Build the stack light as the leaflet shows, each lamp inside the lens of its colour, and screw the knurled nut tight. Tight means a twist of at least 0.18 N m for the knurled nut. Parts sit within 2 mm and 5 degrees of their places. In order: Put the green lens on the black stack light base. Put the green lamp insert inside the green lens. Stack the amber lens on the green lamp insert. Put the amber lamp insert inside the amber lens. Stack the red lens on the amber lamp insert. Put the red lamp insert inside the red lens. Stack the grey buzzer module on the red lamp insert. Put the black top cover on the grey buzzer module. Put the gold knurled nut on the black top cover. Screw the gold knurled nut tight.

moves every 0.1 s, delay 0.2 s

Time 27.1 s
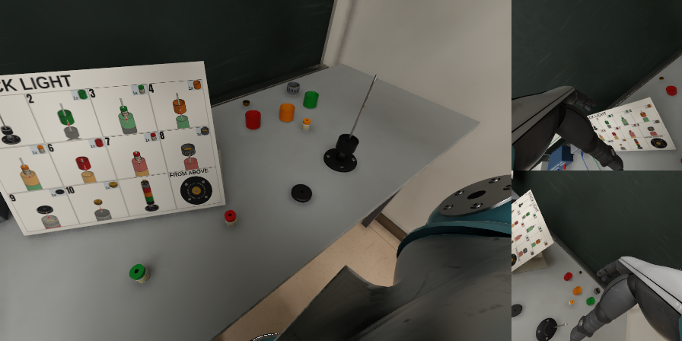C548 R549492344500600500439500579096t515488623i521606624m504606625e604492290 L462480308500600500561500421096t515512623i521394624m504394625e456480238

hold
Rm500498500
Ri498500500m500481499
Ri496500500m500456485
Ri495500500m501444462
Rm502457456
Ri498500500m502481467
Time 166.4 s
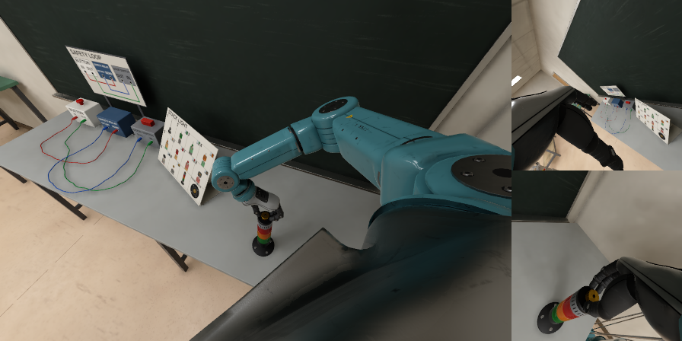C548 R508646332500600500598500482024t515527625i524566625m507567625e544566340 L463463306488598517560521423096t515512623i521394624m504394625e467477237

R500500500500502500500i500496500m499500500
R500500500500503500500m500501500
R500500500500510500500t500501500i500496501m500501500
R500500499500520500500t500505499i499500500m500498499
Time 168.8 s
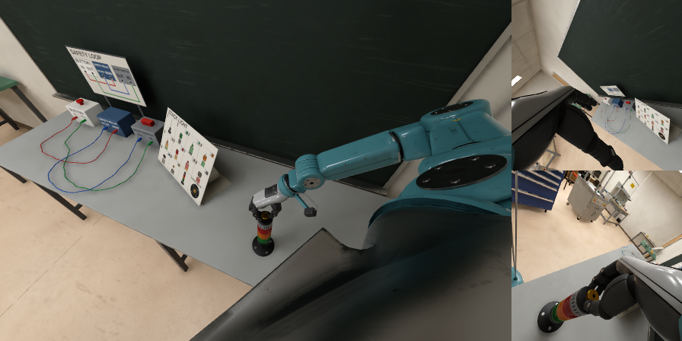C548 R507646331501600500401501510018t515529624i524561625m506563625e593561325 L463463306488598517560521423096t515512623i521394624m504394625e467477237

R500501502501546500500
R500500503501553501500e492542480
R501500503501555501500t500510497i499495499
R501500502501555500500t500512496m500495498
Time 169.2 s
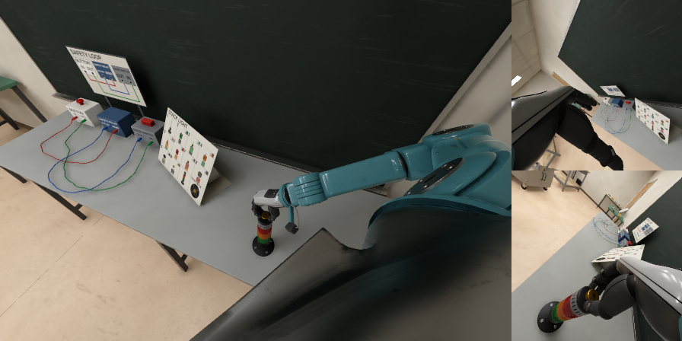C548 R507646332500600500427501569019t515528625i524562625m506563625e593574317 L463463306488598517560521423096t515512623i521394624m504394625e467477237

R501500502501555499500t500513496i499495498m500494498
R501500502500555499500e455548478
R502500501500555499500m500495498
R499499501501547500500i499496499e450542462
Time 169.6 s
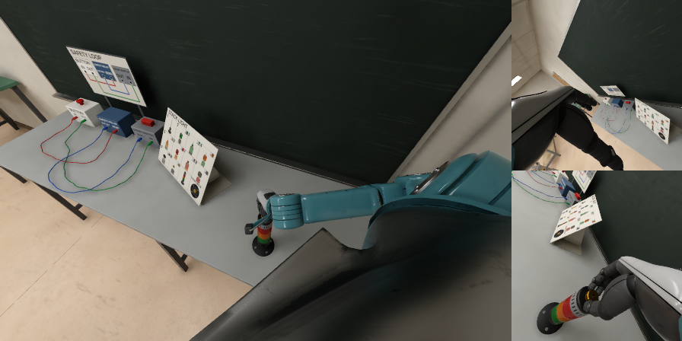C548 R507646332499600500500500600019t515528624i524561625m506562625e579596307 L463463306488598517560521423096t515512623i521394624m504394625e467477237

R499499501501535500500e451542436
R502500500500524499500e455532433
R503501499500512498500e472515460
hold
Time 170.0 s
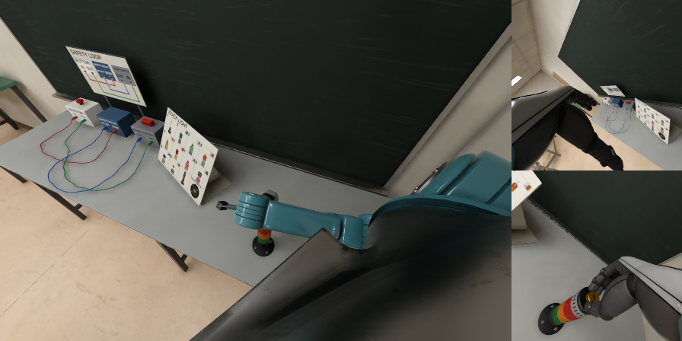C548 R507646332498600501555500584018t513528624i524560625m506563625e564609292 L463463306488598517560521423096t515512623i521394624m504394625e467477237

hold
R502500500500499500500
hold
hold
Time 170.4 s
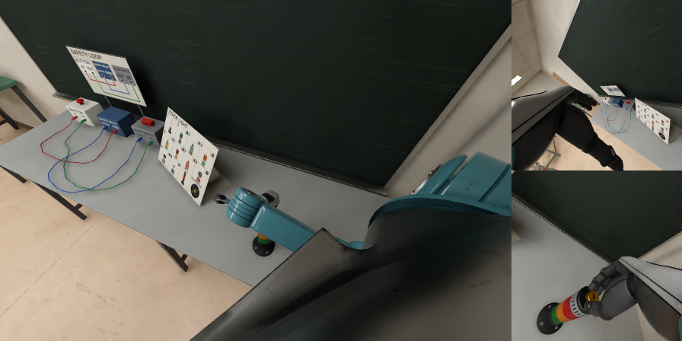C548 R508646332500600501564500577019t515528624i524560625m506563625e557613282 L463463306488598517560521423096t515512623i521394624m504394625e467477237

Rt500509498i500498499m500496498
R501500500500496499500t500502500i500499500m500499500e501501494
R501500499500487499500t500499500i500501500m500501500e506501488
R500500499500476500500t500499500i500502500m500502500e518499486
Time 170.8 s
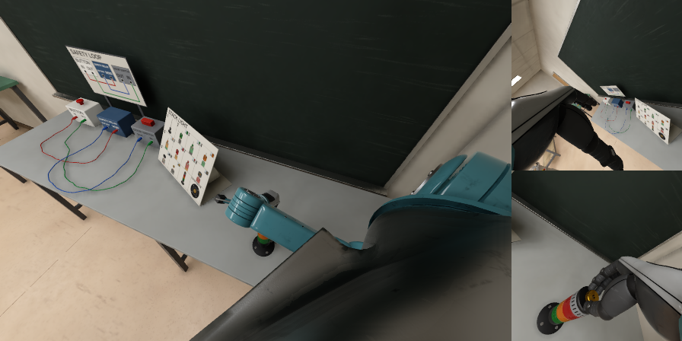C548 R508646332500600501564500577019t515527624i524560625m507562625e556613281 L463463306488598517560521423096t515512623i521394624m504394625e467477237

R500501499500462500500t499498500i500502500m500503500
R500501500500450500500t499498500i500503500m500503500
R499500500500444500500t499496499i500507500m500506500
R498499499500443500500e563462535
